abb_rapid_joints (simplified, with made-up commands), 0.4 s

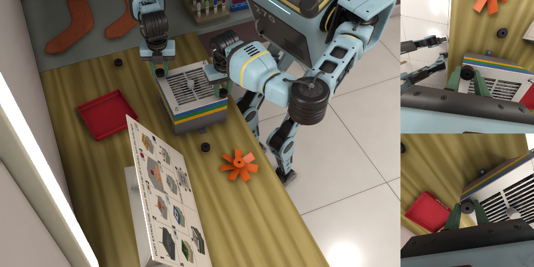R joints 114 39 -93 107 89 -87 -163, 478 -167 144, 0 0 -100, -78 63 0, 30. L joints 115 22 -95 117 89 -86 163, 379 39 144, -1 0 -100, 93 -38 -1, 30. Torso joints 422. Base. Camera 1068 720 1240, -39 -44 -81, -76 65 0
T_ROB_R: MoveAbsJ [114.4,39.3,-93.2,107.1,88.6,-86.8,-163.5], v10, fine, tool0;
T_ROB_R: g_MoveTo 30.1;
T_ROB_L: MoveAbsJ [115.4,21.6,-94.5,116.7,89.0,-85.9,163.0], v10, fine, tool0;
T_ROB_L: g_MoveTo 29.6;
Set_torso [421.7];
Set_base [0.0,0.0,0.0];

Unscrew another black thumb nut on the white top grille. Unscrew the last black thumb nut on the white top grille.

T_ROB_R: MoveAbsJ [113.6,39.0,-93.1,107.0,87.6,-87.0,-143.7], v10, fine, tool0;
T_ROB_R: g_MoveTo 45.1;
T_ROB_L: MoveAbsJ [115.2,21.9,-95.1,117.1,88.1,-85.0,143.8], v10, fine, tool0;
T_ROB_L: g_MoveTo 39.6;
Set_torso [423.9];
Set_base [-0.1,0.2,0.0];
